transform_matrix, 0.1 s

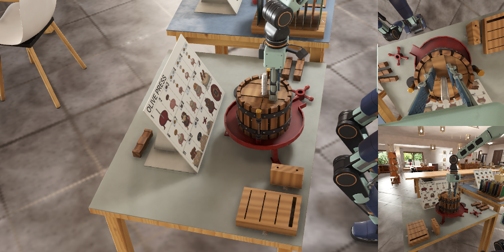R 420 297 228, 0 0 -100, 1 100 0, 36. Base. Camera 270 1527 1274, 25 -68 -69, -96 -26 -9
matrix: -1.000 0.007 0.004 0.420 0.007 1.000 -0.001 0.297 -0.004 0.000 -1.000 0.228; gripper: 0.036
base: 0.000 0.000 0.000

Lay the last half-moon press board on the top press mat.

matrix: -1.000 -0.001 0.004 0.420 -0.001 1.000 0.000 0.297 -0.004 0.000 -1.000 0.228; gripper: 0.050
